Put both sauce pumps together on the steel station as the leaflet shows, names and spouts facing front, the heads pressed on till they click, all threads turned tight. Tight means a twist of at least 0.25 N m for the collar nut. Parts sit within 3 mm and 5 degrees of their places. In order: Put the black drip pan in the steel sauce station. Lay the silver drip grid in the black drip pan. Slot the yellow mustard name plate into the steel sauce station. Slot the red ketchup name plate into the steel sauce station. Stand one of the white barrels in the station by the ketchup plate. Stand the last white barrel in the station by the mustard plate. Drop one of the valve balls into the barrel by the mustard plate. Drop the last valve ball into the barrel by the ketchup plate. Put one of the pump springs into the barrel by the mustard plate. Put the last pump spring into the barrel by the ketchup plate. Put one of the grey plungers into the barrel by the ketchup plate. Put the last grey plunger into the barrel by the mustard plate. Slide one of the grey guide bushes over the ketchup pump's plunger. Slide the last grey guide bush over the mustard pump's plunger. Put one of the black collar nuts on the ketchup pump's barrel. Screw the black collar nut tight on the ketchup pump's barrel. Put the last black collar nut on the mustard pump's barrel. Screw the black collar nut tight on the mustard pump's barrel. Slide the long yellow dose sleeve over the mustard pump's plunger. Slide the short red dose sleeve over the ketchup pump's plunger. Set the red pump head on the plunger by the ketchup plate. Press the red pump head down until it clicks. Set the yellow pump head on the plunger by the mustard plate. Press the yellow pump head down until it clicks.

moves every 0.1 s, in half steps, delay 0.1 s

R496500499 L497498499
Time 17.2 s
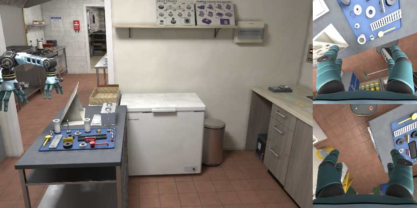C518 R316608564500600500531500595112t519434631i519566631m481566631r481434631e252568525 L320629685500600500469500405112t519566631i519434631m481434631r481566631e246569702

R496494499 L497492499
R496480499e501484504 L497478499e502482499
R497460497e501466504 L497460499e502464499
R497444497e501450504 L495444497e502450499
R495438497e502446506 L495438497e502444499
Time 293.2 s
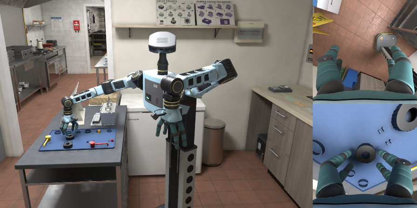C518 R348694668500600500445500416058t519463631i519537631m481537631r481463631e415619699 L515615483500600500445500583112t519566631i519434631m481434631r481566631e576556530

R503534501
R503518501501500502500
hold
R502502499
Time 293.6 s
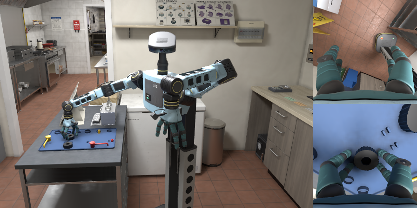C518 R348700668501600500445500416058t519463631i519537631m481537631r481463631e415622697 L515615483500600500445500583112t519566631i519434631m481434631r481566631e576556530

hold
hold
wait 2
Rt500512500i500488500m500488500r500512500
hold
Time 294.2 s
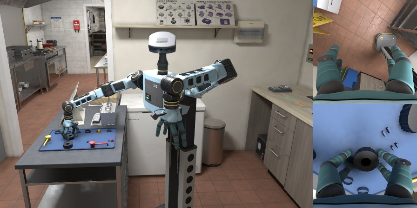C518 R348701668500600500445500416057t519463631i519537631m481537631r481463631e415622696 L515615483500600500445500583112t519566631i519434631m481434631r481566631e576556530

Rt500512500i500488500m500488500r500512500
Rt500501500i500499500m500498500r500501500
Rt500512497i500481495m500481495r500518495
Rt500524491i500464485m500464485r500535485
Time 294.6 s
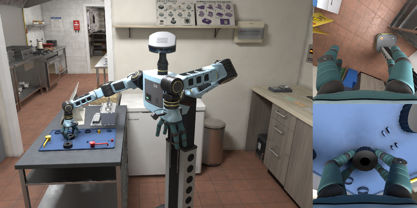C518 R348701668500600500445500416042t519472632i519530632m481530632r481471631e415622697 L515615483500600500445500583112t519566631i519434631m481434631r481566631e576556530

Rt500532485i500454475m500454475r500545475
Rt499530486r500544476
Rr500542477
Rt498528488m500456476
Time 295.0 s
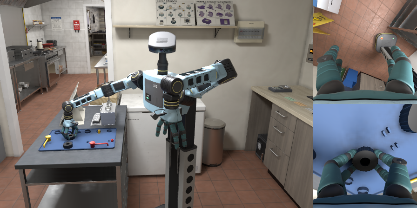C518 R348701668500600500445500416036t520475630i519527631m481527631r481474630e415622696 L515615483500600500445500583112t519566631i519434631m481434631r481566631e576556530

Rr500541478
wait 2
R510474518
R520448538
R535434571
R548434596
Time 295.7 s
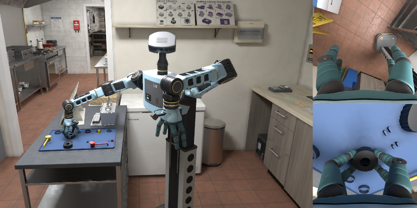C518 R349698669500600500445500416035t520475630i519526631m481528631r481475630e416620700 L515615483500600500445500583112t519566631i519434631m481434631r481566631e576556530

R556438615
R557440620
R560440622
R559440620
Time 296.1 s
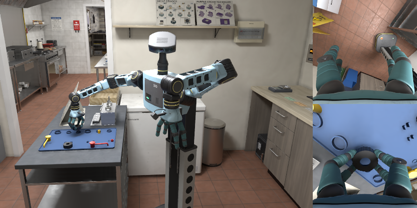C518 R357688686499600500445500416035t520475630i519526631m481528631r481475630e424609716 L515615483500600500445500583112t519566631i519434631m481434631r481566631e576556530

R560438622
R560438622e563408545
R560440622e564418536
R560440622e566424529
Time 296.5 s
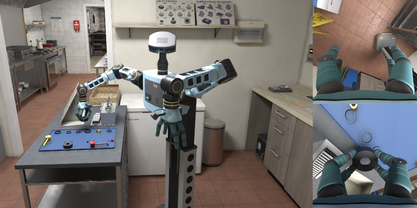C518 R366678705499600500445500416036t520475630i519527631m481528631r481474630e434593726 L515615483500600500444500583112t519566631i519434631m481434631r481566631e575556530

R561442623
R561440623
R560440622
R560440622
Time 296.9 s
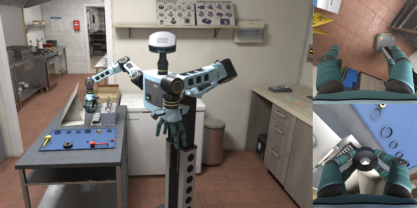C518 R376669725500600500445500416036t520475630i519527631m481527631r481474630e445581730 L515615483500600500444500583112t519566631i519434631m481434631r481566631e575556530

R559440620
R560442622
R559442620
R559442620
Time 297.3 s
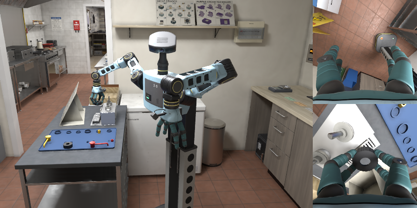C518 R385659744500600500445500416036t520475630i519527631m481527631r481474630e454574732 L515615483500600500444500583112t519566631i519434631m481434631r481566631e575556530

R559444620
R559450620
R554470609
R546488590
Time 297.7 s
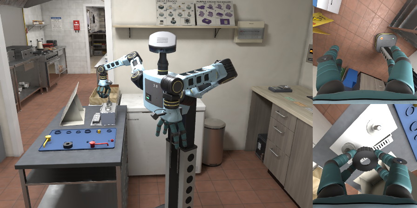C518 R394650764500600499445499416036t520475630i519527631m481527631r481474630e461573733 L515615483500600500445500583112t519566631i519434631m481434631r481566631e575556530

R530500560
R516502531t499527488i501456475m501456475r501542477
hold
hold
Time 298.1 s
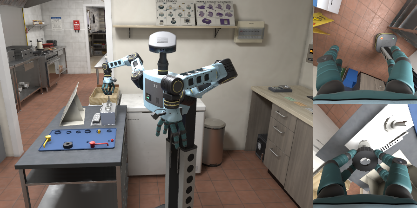C518 R400649776500600499445499416036t520475630i519527631m481527631r481474630e461575734 L515615483500600500444500583112t519566631i519434631m481434631r481566631e575556530

R502498499502500499500i501456475m501456475r501542477
Rt498527489i501456475m501456475r501542477
Ri501456475m501456475r501542477
Ri501456475m501456475r501542477
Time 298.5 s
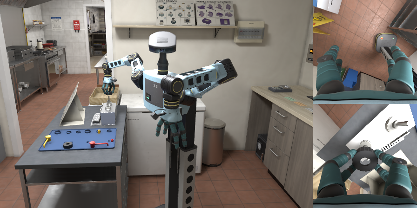C518 R400649776500600500445500416036t520475630i519527631m481527631r481474630e461575734 L515615483500600500445500583112t519566631i519434631m481434631r481566631e575556530

Ri501456475m501456475r501542477
Ri501456475m501456475r502542477
Ri502456475m501456475r502542477
Ri502456475m502456475r502542477
Ri502456475m502456475r502542477
Ri502456475m502456475r502542477
R501500497i502456475m502456475r502542477
Ri502456475m502456475r502542477
Ri502456475m502456475r502542477
Ri502456475m502456475r502542477
Ri502456475m502456475r502542477
Ri502456475m502456475r502542477
Ri502456475m502456475r502542477
R501510497i502456475m502456475r502542477
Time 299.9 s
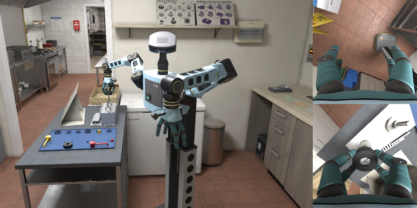C518 R400649776500600500445500416036t520475630i519527631m481527631r481474630e461575734 L515615483500600500445500583112t519566631i519434631m481434631r481566631e575556530

R501530497i502456475m502456475r502542477
R501550497i502456475m502456475r502542477
R502562499i502456475m502456475r502542477
R500564500i502456475m502456475r502542477
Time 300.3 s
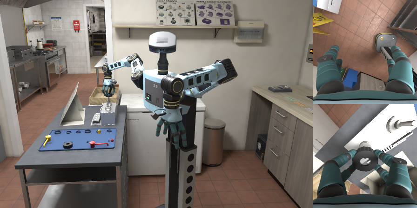C518 R400654776500600500445500416036t520475630i519527631m481527631r481474630e461577734 L515615483500600500445500583112t519566631i519434631m481434631r481566631e575556530

R500562500i502456475m502456475r502542477
R501550497i502456475m502456475r502542477
R501530497i502456475m502456475r502542477
Ri502456475m502456475r502542477
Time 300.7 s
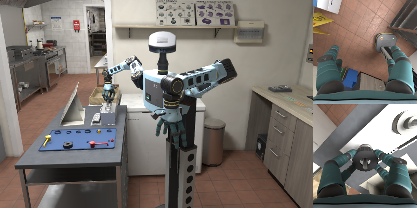C518 R400664776500600500445500416036t520475630i519527631m481527631r481474630e459581735 L515615483500600500445500583112t519566631i519434631m481434631r481566631e575556530

Ri502456475m502456475r502542478
Ri502456475m502456475r502542478
Ri502456475m502456475r502542477
Ri502456475m502456475r502542477
Rt498527490i502456475m502456475r502542477
Ri502456475m502456475r502542477
Ri502456475m502456475r502542477
Ri502456475m502456475r502542477
Ri502456475m502456475r502542477
R502500499i502456475m502456475r503542477
R503508501i502456475m502456475r503542477
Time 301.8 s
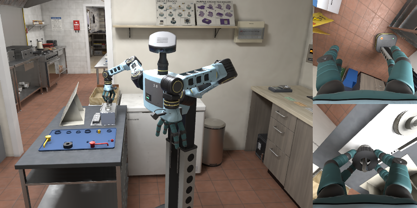C518 R400665775500600500445500416036t519474630i519527631m481527631r481474630e458581735 L515615483500600500445500583112t519566631i519434631m481434631r481566631e575556530

R503514501i502456475m502456475r503542477
R503520501i503456475m502456475r503542477
R502520499i503456475m503456474r503542477
R502520499i503456475m503456474r503542477
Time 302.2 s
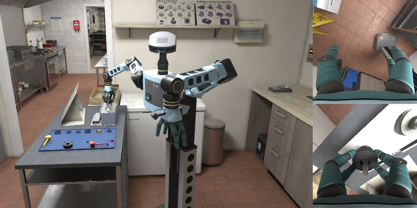C518 R400668776500600500445500416036t519474630i519527631m481527631r481474630e458582735 L515615483500600500445500583112t519566631i519434631m481434631r481566631e575556530

R501516497i503456475m503456475r503542477
R501512497i503456475m503456475r503542477
Ri503456475m503456475r503542477
Ri503456475m503456475r503542477
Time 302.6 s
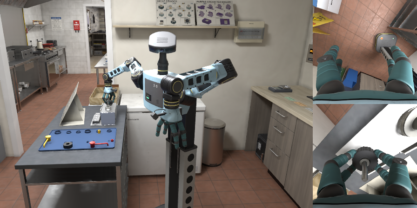C518 R400670775500600500445500416036t519474630i519527631m481527631r481474630e457583735 L515615483500600500444500583112t519566631i519434631m481434631r481566631e575556530

Ri503456475m503456475r503542477
Ri503456475m503456475r503542477
Ri503456475m503456475r503542477
Ri503456475m503456475r503542477
Ri503456475m503456475r503542477
R503504501500524500500i503456475m503456475r503542477
R503504501500566500500i503456475m503456475r503542477e488490495
R503504501500606500500i503456475m503456475r503542477
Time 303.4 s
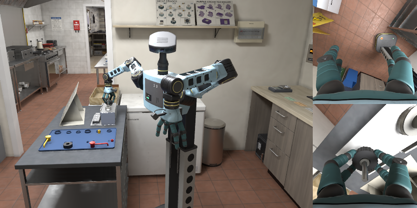C518 R400670775500600500440500420036t519474630i519527631m481527631r481474630e457584735 L515615483500600500445500583112t519566631i519434631m481434631r481566631e575556530

R503504501500630500500i503456475m503456475r503542477
R503504501500640500500i503456475m503456475r503542477
R503504501500644500500i503456475m503456475r503542477
R503504501500644500500i503456475m503456475r503542477
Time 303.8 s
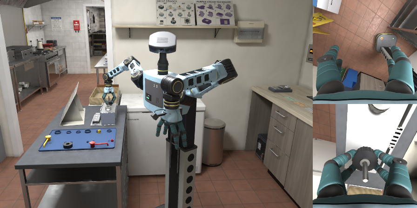C518 R400670775500600500403500477036t519474630i519527631m481527631r481474630e455581734 L515615483500600500445500583112t519566631i519434631m481434631r481566631e575556530

R503504501500644500500i503456475m503456475r503542477
R503504501498642501500i503456475m503456475r503542477e478488490
R503504501498642501500i503456475m503456475r503542477
R503504501500642500500i503456475m503456475r503542477
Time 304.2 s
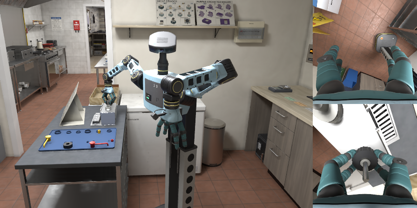C518 R400670775500600500416500554036t519474630i519527631m481527631r481474630e453579733 L515615483500600500444500583112t519566631i519434631m481434631r481566631e575556530

R503504501500644500500i503456475m503456475r503542477e490496495
R503504501500644500500i503456475m503456475r503542477
R503504503500644500500i503456475m503456475r503542477e498504501
R503504503500644500500i503456475m503456475r503542477e503504501
